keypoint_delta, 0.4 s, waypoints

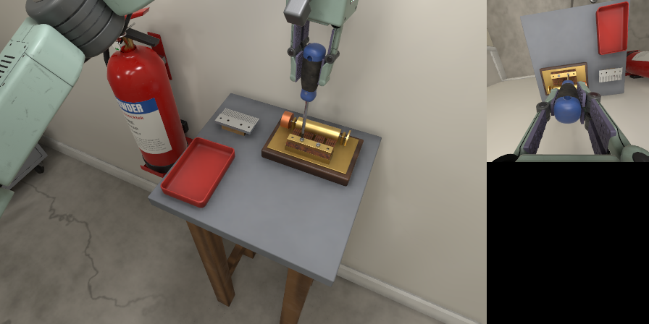R 95 318 440, 0 100 0, -82 0 57, 31. Base. Camera 547, -4 78 62, 100 5 0

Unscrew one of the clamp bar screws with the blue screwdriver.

R500508499486500498515500503
